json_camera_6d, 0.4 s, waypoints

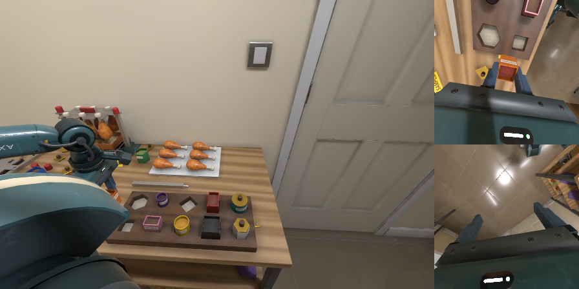R 499 197 56, 0 82 57, -83 -32 47, 110. L -312 150 494, -1 82 57, -9 56 -82, 33. Base. Head 34 34. Camera 524, 0 -82 -57
{"right": {"position": [0.499, 0.197, 0.056], "rotation": [-0.565, 0.467, -0.680, -0.825, -0.320, 0.465], "gripper": 0.110}, "left": {"position": [-0.312, 0.150, 0.494], "rotation": [0.996, 0.056, -0.068, -0.087, 0.563, -0.822], "gripper": 0.033}, "base": [0.000, 0.000, 0.000], "head": [0.599, 0.602]}

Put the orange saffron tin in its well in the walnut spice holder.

{"right": {"position": [0.499, 0.197, 0.056], "rotation": [-0.565, 0.468, -0.680, -0.825, -0.320, 0.465], "gripper": 0.110}, "left": {"position": [-0.275, 0.184, 0.481], "rotation": [0.998, 0.033, -0.051, -0.061, 0.558, -0.828], "gripper": 0.001}, "base": [0.000, 0.000, 0.000], "head": [0.599, 0.602]}
